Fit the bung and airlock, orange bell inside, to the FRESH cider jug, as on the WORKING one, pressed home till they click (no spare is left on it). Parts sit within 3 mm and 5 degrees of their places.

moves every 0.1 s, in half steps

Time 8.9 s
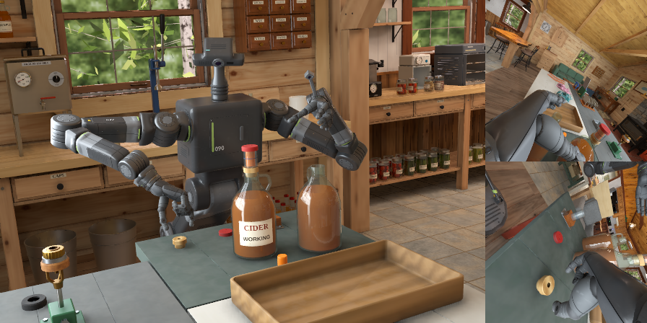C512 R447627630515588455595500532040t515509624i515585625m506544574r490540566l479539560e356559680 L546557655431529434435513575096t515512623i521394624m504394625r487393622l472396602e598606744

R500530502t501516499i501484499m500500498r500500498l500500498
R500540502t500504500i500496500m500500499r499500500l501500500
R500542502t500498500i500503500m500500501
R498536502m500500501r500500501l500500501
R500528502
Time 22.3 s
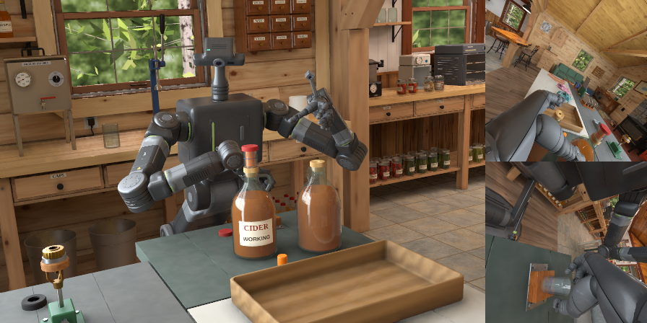C512 R515625667547587488524500597033t515514624i515580625m506544574r490540566l479539559e417603641 L546557655431529434435512575096t515512623i521394624m504394625r487393622l472396602e598606744

hold
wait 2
Rt500505500i500494500
Rt500511500i500489500
R498498502500498500500t500512500i500488500
Rt500502500i500497500
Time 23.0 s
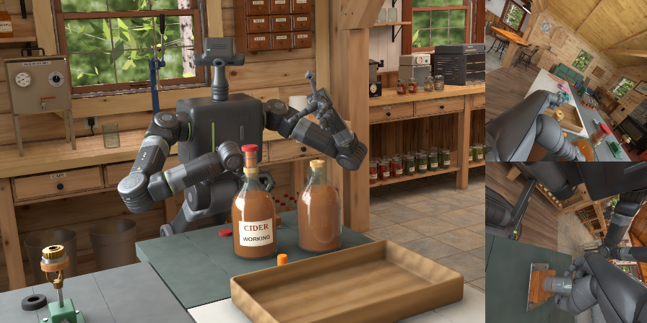C512 R515625667547587488524500597020t515522625i515571626m506544574r490540566l479539559e416604641 L546557655431529434435512575096t515512623i521394624m504394625r487393622l472396602e598606744

Rt501505499i501494499m500500498r500501498l500500499
Rt501511497i502488497m500500497r500500497l501500497
Rt501514497i502487497m500500497
R500494502t500515497i501485496m500500497r500500497l501501497
R500476502500502500500t501514497m500500497r500500497l501500498
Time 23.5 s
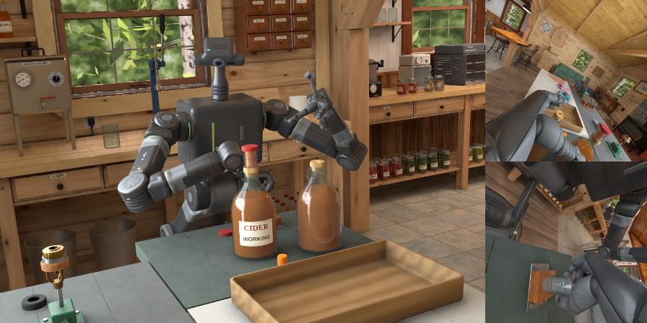C512 R515624667547587488524500597019t515523624i516570625m506544571r490540563l479539556e417604641 L546557655431529434435512575096t515512623i521394624m504394625r487393622l472396602e598606744

R502454498500504500500m500500497r500500497l500500498
R512438482500508500500i502486497m500500497r500500497l500500498
R525432462500512500500
R535422449500516500500m500500497r500501497l500501498
R539414445500518500500
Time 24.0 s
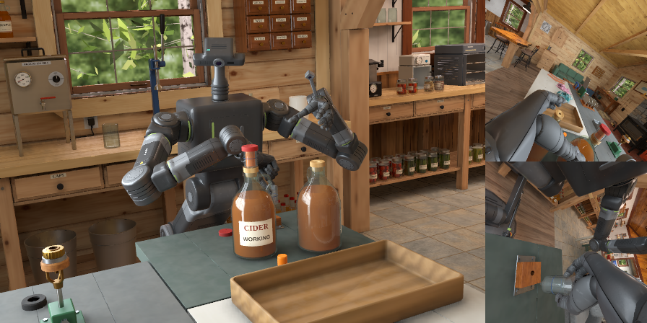C512 R519610660546587485532500595019t515523624i515570625m506544566r490540559l479540553e422596637 L546557655431529434435512575096t515512623i521394624m504394625r487393622l472396602e598606744

R539410449500518500500m500500497l500501498
R535406451500518500500m500501498r499501499
R533402453498518498500
R531400454498520498500
R531400456500520500500m500501499r500501499l500501499
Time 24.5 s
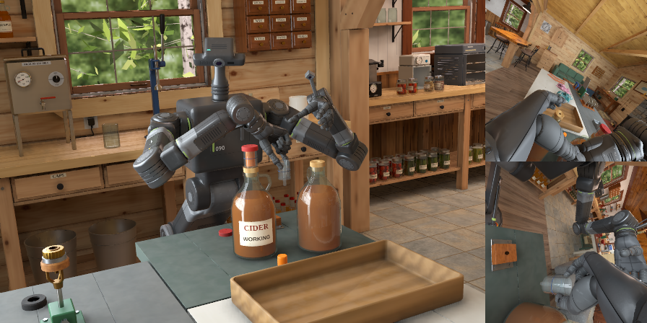C512 R528586647543587477547500588019t515523624i515570625m506545563r490541557l478541551e433581633 L546557655431529434435512575096t515512623i521394624m504394625r487393622l472396602e598606744

R531402456500520500500
R535404453500518500500
R537408447498518500500
R543422439498520500500
R547438433498520498500
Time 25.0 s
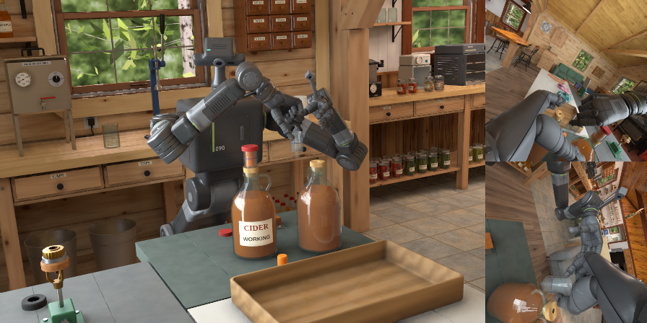C512 R538563633538588471561500579019t515523624i515570625m506546563r490542556l478542551e446563633 L546557655431529434435512575096t515512623i521394624m504394625r487393622l472396602e598606744

R547464431498516498500
R545484433498514500500
R535502447498512500500
R525506460498510498500
R512506480
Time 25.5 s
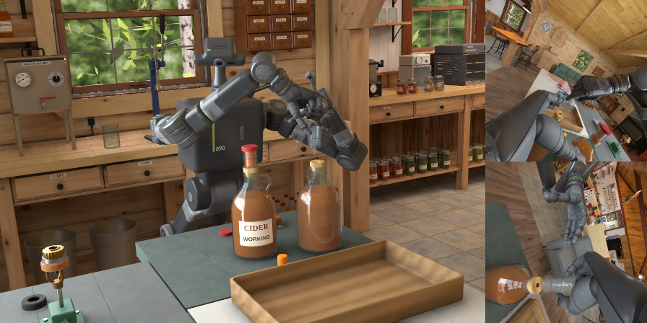C512 R548559618534588466570500572019t515523624i515570625m506546563r490542556l478542551e456556637 L547557655431529434435512575096t515512623i521394624m504394625r487393622l472396602e598606744

hold
hold
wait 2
R496498500
hold
R496498500
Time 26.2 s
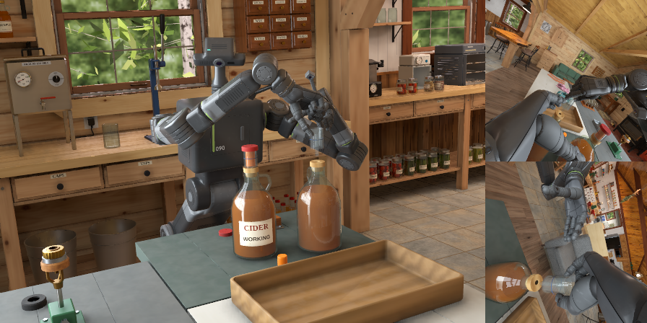C512 R549560617535587466570500571019t515523624i515570625m506546563r490542556l478542551e457556637 L547557655431529434435512575096t515512623i521394624m504394625r487393622l472396602e598606744

hold
hold
R498506502502500500500
R498514504
R498520504
R496522502
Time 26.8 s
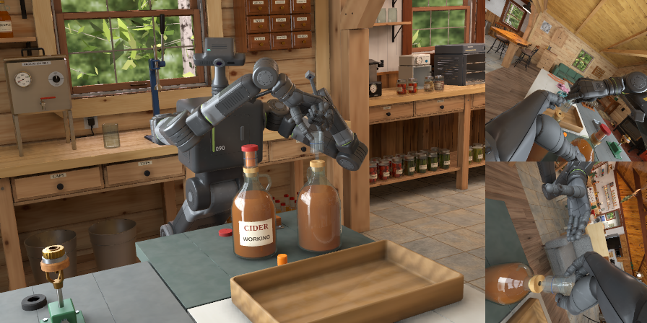C512 R549563617535588466570500571019t515523624i515570625m506546563r490542556l478542551e456558637 L547557655431529434435512575096t515512623i521394624m504394625r487393622l472396602e598606744

R496522502
R498522502
R498520502
R498518500
hold
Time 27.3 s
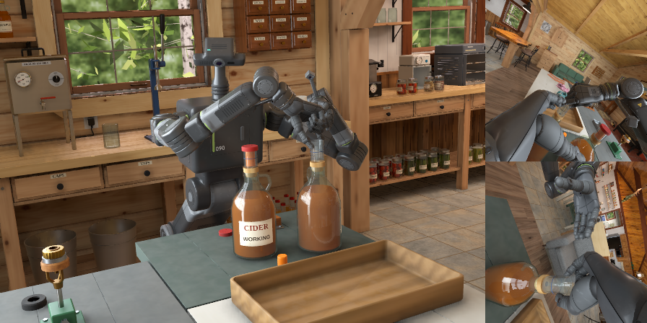C512 R549569617535588466570499571019t515523624i515570625m506546563r490542556l478542551e454562636 L547557655431529434435512575096t515512623i521394624m504394625r487393622l472396602e598606744

hold
R496498502
hold
hold
R498498502500502500500t501507499i501493499
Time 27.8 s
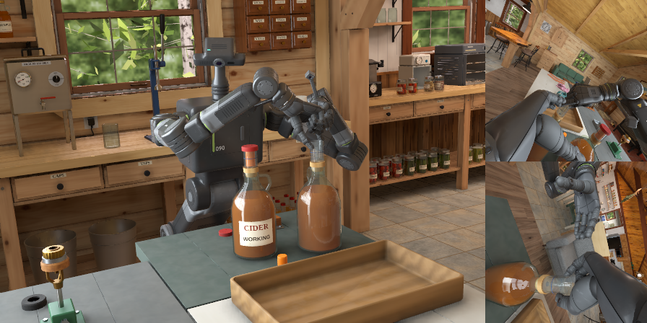C512 R549569617535588466570499571019t515523624i515570625m506546563r490542556l478542551e454562636 L547557655431529434435512575096t515512623i521394624m504394625r487393622l472396602e598606744

Rt501500500i500499500
Rt500499500i500501500
R496496500t500498500i500501500
R496476498t500498500i500502500
R494452494t500497500i500503500
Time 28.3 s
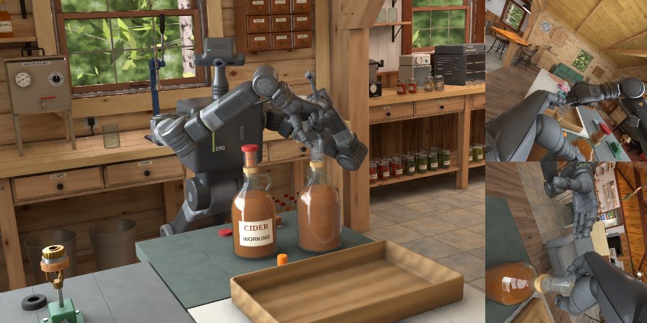C512 R549566617534588466571499571024t515520624i515572626m506546563r490542556l478542551e454561636 L547557654431529434435512575096t515512623i521394624m504394625r487393622l472396602e598606744

R484432478t500493500i500508500m500499504r500500503l500499503
R471436456498502500500t500494500m500498507r500499504
R457470431498504498500m500498507r500497505l501498506
R449516417m500499507r500499506l500499503
R449556415500504498500m500500505
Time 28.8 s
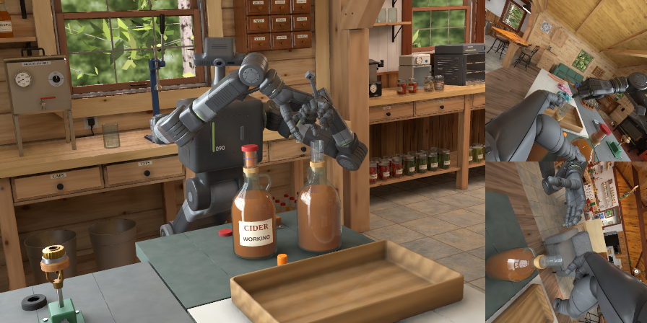C512 R540560602534587465572499569032t515514624i515580626m506543572r490540563l478540556e454554637 L547557655431529434435512575096t515512623i521394624m504394625r487393622l472396602e598606744

R455576425498504500500r500501503l500500502
R459588435498506500500r500500502
R461592443498506500500
R463598449498504498500l501500502
R465600453498504498500r500500501
